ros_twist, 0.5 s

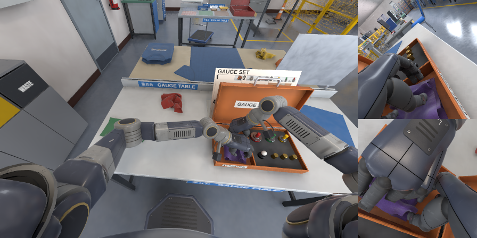R 446 -268 45, -3 -33 -94, 9 94 -33, 28, tips 15 26 124, 23 68 125, 6 68 125, -10 40 66, -21 39 60. L 358 -260 45, -3 -34 -94, 9 94 -34, 28, tips 15 -26 124, 24 -68 125, 6 -68 125, -10 -40 66, -21 -39 59. Base. Head 5 52. Camera 109 5 607, 61 5 -79, 9 -100 0

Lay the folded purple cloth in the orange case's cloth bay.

right_twist: {linear: {x: 0.019, y: 0.040, z: 0.102}, angular: {x: 0.45, y: -0.04, z: 0.00}}
right_gripper: {position: 0.031}
right_thumb: {thumb_x: 0.000, thumb_y: 0.000, thumb_z: 0.000}
right_index: {index_x: 0.000, index_y: 0.000, index_z: 0.000}
right_middle: {middle_x: 0.000, middle_y: 0.000, middle_z: 0.000}
right_ring: {ring_x: 0.000, ring_y: 0.000, ring_z: 0.000}
right_little: {little_x: 0.000, little_y: 0.000, little_z: 0.000}
left_twist: {linear: {x: 0.005, y: 0.043, z: 0.102}, angular: {x: 0.46, y: -0.04, z: 0.00}}
left_gripper: {position: 0.031}
left_thumb: {thumb_x: 0.000, thumb_y: 0.000, thumb_z: 0.000}
left_index: {index_x: 0.000, index_y: 0.000, index_z: 0.000}
left_middle: {middle_x: 0.000, middle_y: 0.000, middle_z: 0.000}
left_ring: {ring_x: 0.000, ring_y: 0.000, ring_z: 0.000}
left_little: {little_x: 0.000, little_y: 0.000, little_z: 0.000}
cmd_vel: {linear: {x: 0.000, y: 0.000}, angular: {z: 0.000}}
head: {pan: 0.00, tilt: 0.00}
